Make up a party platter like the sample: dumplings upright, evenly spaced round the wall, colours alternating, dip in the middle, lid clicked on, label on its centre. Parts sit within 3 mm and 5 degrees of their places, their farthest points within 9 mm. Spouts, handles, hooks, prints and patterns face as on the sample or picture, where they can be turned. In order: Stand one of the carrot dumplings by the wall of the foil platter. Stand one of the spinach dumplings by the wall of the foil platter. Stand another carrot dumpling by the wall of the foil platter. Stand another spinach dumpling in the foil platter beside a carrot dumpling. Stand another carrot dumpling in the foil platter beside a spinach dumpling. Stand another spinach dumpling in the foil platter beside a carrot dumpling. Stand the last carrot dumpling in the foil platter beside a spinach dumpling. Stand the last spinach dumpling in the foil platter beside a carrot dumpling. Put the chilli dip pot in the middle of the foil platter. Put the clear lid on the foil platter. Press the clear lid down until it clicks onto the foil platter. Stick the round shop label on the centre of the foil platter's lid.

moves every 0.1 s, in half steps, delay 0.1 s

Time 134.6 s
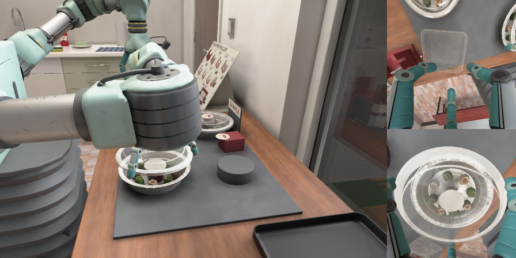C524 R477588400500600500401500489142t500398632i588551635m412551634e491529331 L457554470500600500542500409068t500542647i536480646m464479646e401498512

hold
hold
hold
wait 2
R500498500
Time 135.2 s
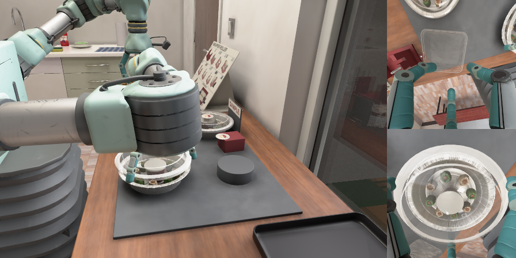C524 R477590399500600500401500488142t500398632i590551633m410552633e491531331 L457554470500600500542500409068t500542647i536480646m464479646e401498512

hold
Ri487493509m512491509
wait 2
R500506498
R500514498
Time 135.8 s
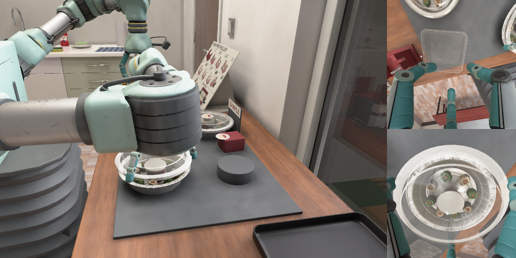C524 R477590400500600500401500488142t500398632i590552632m409552632e491531331 L457554470500600500542500409068t500542647i536480646m464479646e401498512

R500520498
R498520498i486491510m515491510
R498514498
hold
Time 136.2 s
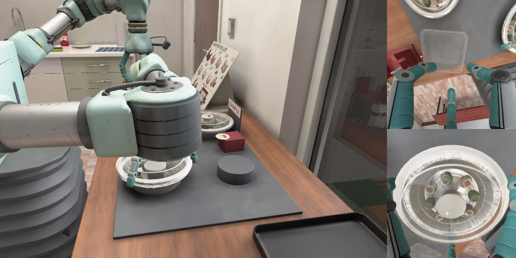C524 R477593400500600500401500488142t500398632i590552632m409552632e492533331 L457554470500600500542500409068t500542647i536480646m464479646e401498512

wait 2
R499500496
R499502496
R499506496
R498506498
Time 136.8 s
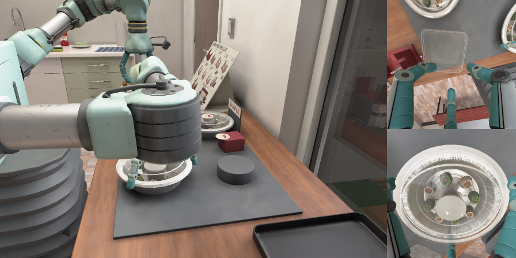C524 R477594399500600500401500488142t500398632i591552632m409552633e492534331 L457554470500600500542500409068t500542647i536480646m464479646e401498512

R498504498
Rt500510506i485492510m515492510
hold
hold
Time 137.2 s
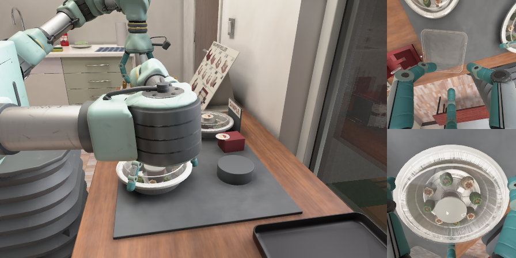C524 R477595399500600500401500488142t500397632i591552632m410552633e492534331 L457554470500600500542500409068t500542647i536480646m464479646e401498512

R498502498t500505503i492496505m507496505
R498504498t500501500i500499500m500499500
Rt500499499i502501499m498501499
Rt500497498i503502498m498501499
R498494500t500497498i503502498m498502499
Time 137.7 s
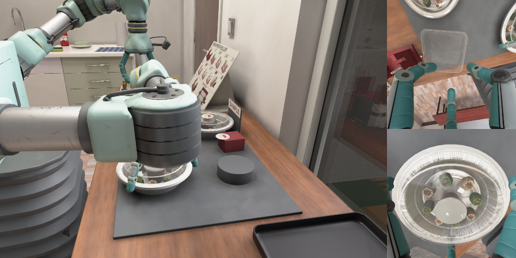C524 R477596399500600500401500488142t500396630i593553631m407553631e492535331 L457554470500600500542500409068t500542647i536480646m464479646e401498512

R498486500m499501499
R498476500t500498498
R498470498m499500499
R498468498t500498499
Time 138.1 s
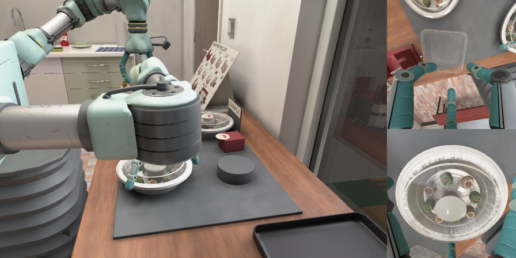C524 R477593400500600500401500488142t500393628i595555629m406555630e492533331 L457554470500600500542500409068t500542647i536480646m464479646e401498512

R498470498i501500499
Rt500499499m499501499
hold
hold
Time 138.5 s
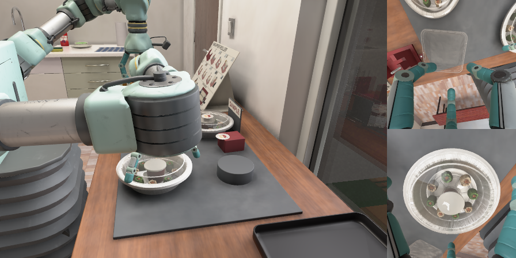C524 R477590400500600500401500488142t500391627i596555629m404555629e491531331 L457554470500600500542500409068t500542647i536480646m464479646e401498512

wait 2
Rt500509508i491495506m509495506
Rt500513511i488494509m512493509
Ri488494508
Rt500502501i498499502m502499501
Rt500510505i487492507m513493507
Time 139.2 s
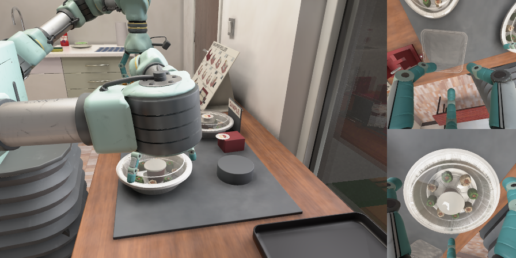C524 R477590400500600500401500488142t500404637i585549637m415549636e491531331 L457554470500600500542500409068t500542647i536480646m464479646e401498512

Rt500502501i497498502m505497503
Rt500510505i485491507m515491508
Rt500516506i476486508m524486509
Rt500499499i501500500m499501500
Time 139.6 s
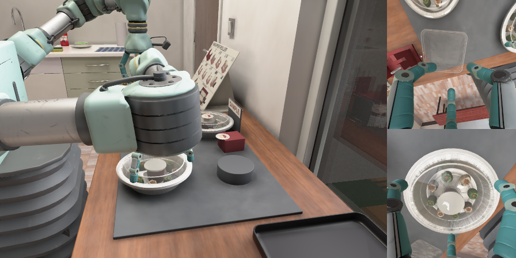C524 R477590400500600500401500488142t500410640i576544641m425544642e491531331 L457554470500600500542500409068t500542647i536480646m464479646e401498512

Rt500498501i504503500m496503500
Rt500491497i509506497m491506496
Rt500495498i506504497
Ri503502498m497502498
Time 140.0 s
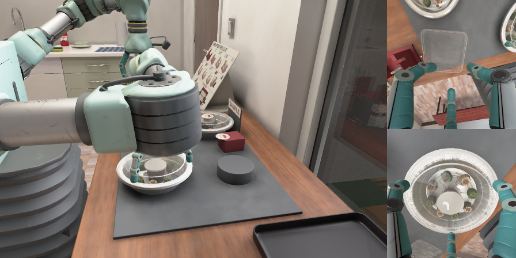C524 R477590400500600500401500488142t500408641i580546641m420546641e491531331 L457554470500600500542500409068t500542647i536480646m464479646e401498512

R498496498i500500499
hold
hold
R498500498
R498502498
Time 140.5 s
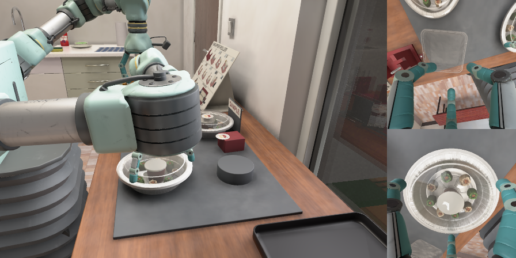C524 R477590400500600500401500488142t500406639i581547639m418547640e491530331 L457554470500600500542500409068t500542647i536480646m464479646e401498512

R498506498
R498510498
R498514498
R498516498
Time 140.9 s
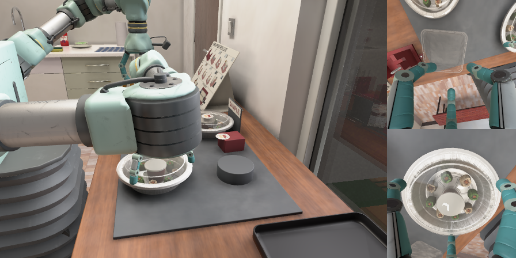C524 R477591400500600500401500488142t500405639i582547639m418547639e491532331 L457554470500600500542500409068t500542647i536480646m464479646e401498512

R496520497t500501501
R496526497m501499500
R498528498
Ri498500502
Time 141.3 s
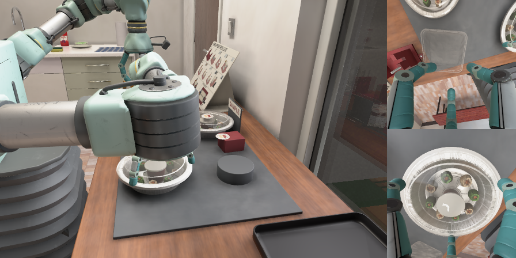C524 R477592400500600501401500489142t500405638i583547638m418548639e492532331 L457554470500600500542500409068t500542647i536480646m464479646e401498512

R499522496i498500501m502498501
R499512496t500505503i494497504m506496504
R499502496t500509504i489495505m511493506
R497492495t500512505i486492507m515491508
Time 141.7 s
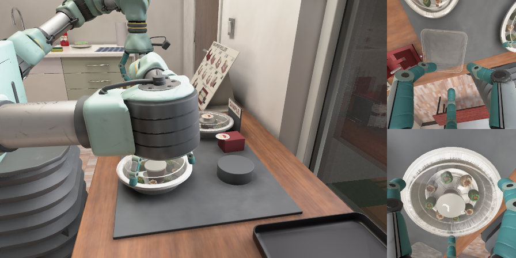C524 R477592400500600500401500489142t500405639i583547638m418548638e492532331 L457554470500600500542500409068t500542647i536480646m464479646e401498512

R496490497
R496492497i487493506m514491507
R496496497t500505503i492496504m509494505
Rt500499500i499500501m502499501
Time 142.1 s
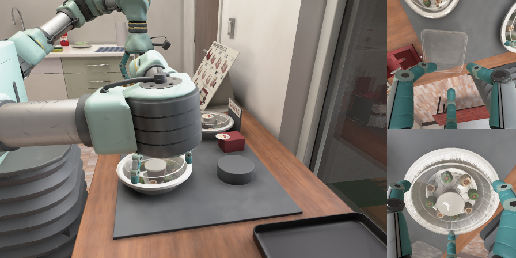C524 R477591400500600500401500488142t500413642i576543642m425543642e491531331 L457554470500600500542500409068t500542647i536480646m464479646e401498512

hold
Rt500502501i497499502m504499502
R498496498t500501501i499500501m502499501
R498482498t500500501i500500501m501500501
R498464498t500499500i501501500m500500501
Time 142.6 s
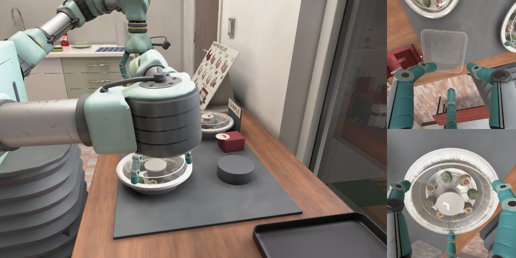C524 R477590400500600500401500488142t500412643i577544642m425543643e491531331 L457554470500600500542500409068t500542647i536480646m464479646e401498512

R498450498t500496498i502502498m497502499
R498448498t500494497i504503497m494504497
R498462498m495503496
Ri503502498
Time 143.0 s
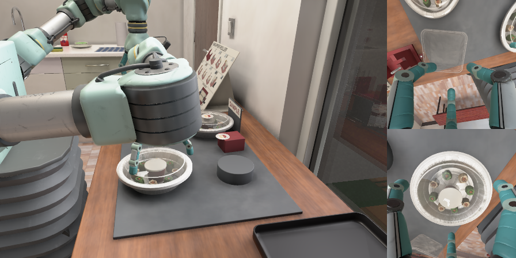C524 R477583399500600500401500488142t500407641i579546641m421546641e491527331 L457554470500600500542500409068t500542647i536480646m464479646e401498512

R498492498
hold
hold
R498484498502494498500t500508505i497498503m502499502 L511500494498500498500t500496500i497502500m503502500
R498470500505488497500t500516507i490494507m509495507 L527504489496500497500t500495500i496502500m504503500
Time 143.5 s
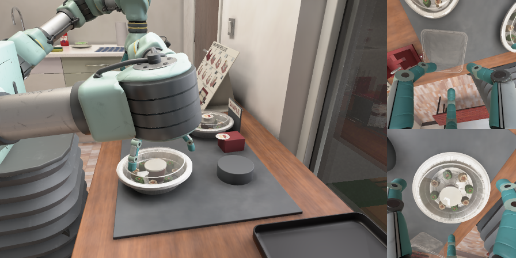C524 R477582399500600500401500488142t500406640i581547639m419547639e491525331 L457554470500600500542500409068t500542647i536480646m464479646e401498512

R506448503507478495500i490494507 L559510479493500497500t500495500
R514438511507472493500t500510503i489494505m510494506 L587516470489500494500t500495500i496502500m504503500
R532442522510470492500t500503501i490494502m511493503 L611522464483498491500t500495500i496502500m504502500
R544460535510468492500t500501500i490494501m510494501 L624526460478498488500t500495500i496502500m504502500
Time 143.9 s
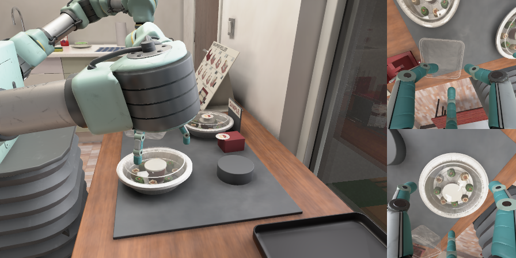C524 R478575400502600503402503478142t500421646i572541646m427542645e490520330 L465556468502600496542496409058t500536647i532481646m468481647e407499510

R555478543512466492500t500502500i490494500m511494500 L630528459474498485500t500495500i496502500m504502500
R557488545512464492500t500505500i490494500m510495500 L632528458470498484500t500495500i496502500m504502500
R553494541515450485500t500510500i490494500m510494500 L632528458466496484500t500495500i496502500m504502500
R546498535517436477500t500510500i490494500m510494500 L632528458467496482500t500495500i496502500m504502500
